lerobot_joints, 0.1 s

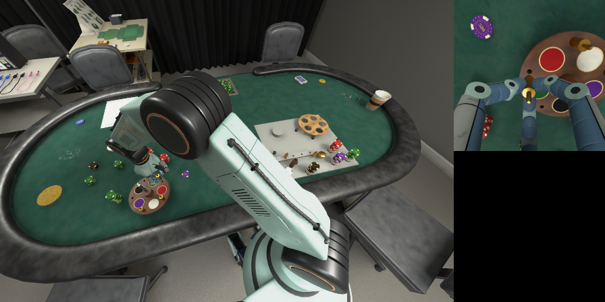R joints -36 38 87 -8 48 -63, 429 330 859, -1 -2 -100, -25 97 -1, 9, tips 0 -13 144, 10 6 144, -10 6 144. Torso joints 241. Base. Camera 39 179 1477, 51 -25 -83, -44 -90 0
{"j1.pos": -36.3, "j2.pos": 38.0, "j3.pos": 87.5, "j4.pos": -8.0, "j5.pos": 48.4, "j6.pos": -63.3, "grip.pos": 6, "thumb_x.pos": 0.0, "thumb_y.pos": -12.9, "thumb_z.pos": 144.0, "index_x.pos": 10.4, "index_y.pos": 6.1, "index_z.pos": 143.8, "middle_x.pos": -10.3, "middle_y.pos": 6.0, "middle_z.pos": 143.7, "t1.pos": 240.8, "forward.pos": 0.0, "left.pos": 0.0, "turn_left.pos": 0.0}

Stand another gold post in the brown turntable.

{"j1.pos": -36.3, "j2.pos": 38.4, "j3.pos": 87.5, "j4.pos": -7.9, "j5.pos": 47.6, "j6.pos": -63.4, "grip.pos": 16, "thumb_x.pos": 0.0, "thumb_y.pos": 11.5, "thumb_z.pos": 127.7, "index_x.pos": -19.7, "index_y.pos": -12.7, "index_z.pos": 116.8, "middle_x.pos": 19.4, "middle_y.pos": -12.1, "middle_z.pos": 117.2, "t1.pos": 240.8, "forward.pos": 0.1, "left.pos": -0.1, "turn_left.pos": 0.0}
